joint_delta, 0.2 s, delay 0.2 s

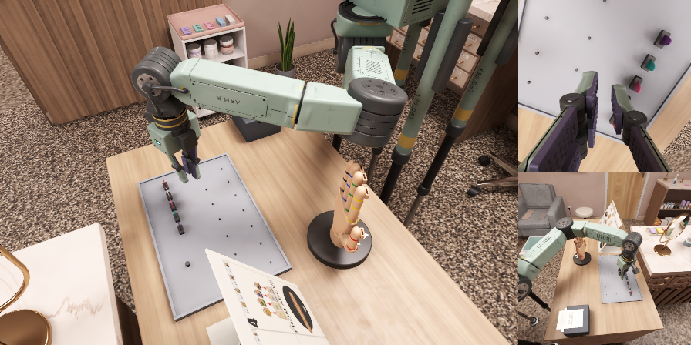R joints -57 101 81 97 78 98 28, 736 67 114, 0 0 -100, 94 35 0, 13. Torso joints 610. Base. Camera 815 594 658, -30 -61 -74, -88 47 -3

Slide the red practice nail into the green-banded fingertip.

R620478524425531485680500 B500500500
